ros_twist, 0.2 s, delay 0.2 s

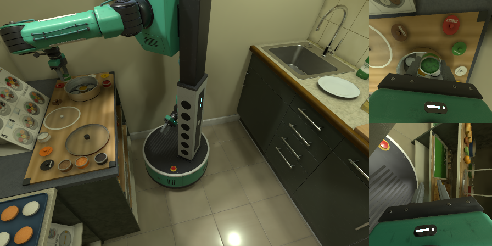R 52 96 520, 22 81 -55, 29 48 83, 34. L 611 293 947, 0 1 -100, 46 -89 -1, 53. Base. Camera -506 918 1613, 30 -64 -71, -90 -44 2

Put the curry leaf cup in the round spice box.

right_twist: {linear: {x: 0.000, y: 0.000, z: 0.000}, angular: {x: 0.00, y: 0.00, z: 0.00}}
right_gripper: {position: 0.034}
left_twist: {linear: {x: -0.054, y: 0.025, z: -0.035}, angular: {x: 0.00, y: -0.01, z: 0.34}}
left_gripper: {position: 0.038}
cmd_vel: {linear: {x: 0.000, y: 0.000}, angular: {z: 0.00}}
